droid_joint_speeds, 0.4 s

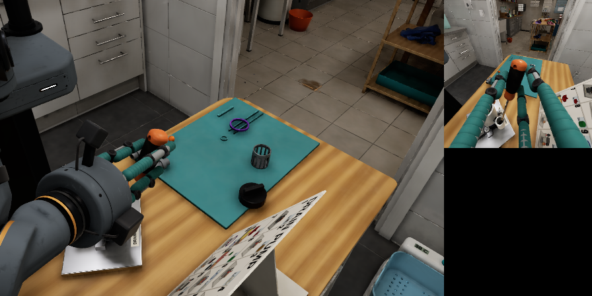R joints 10 10 51 89 8 121 -56, 522 101 256, -31 90 -31, 61 44 67, 45. Torso joints 777. Base. Camera 880 -180 672, -47 60 -65, 74 67 8

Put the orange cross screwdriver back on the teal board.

[-0.20, 0.06, -0.46, 0.28, 0.12, -0.38, 0.01, 0.76, 0.000, 0.000, 0.000, 0.000]
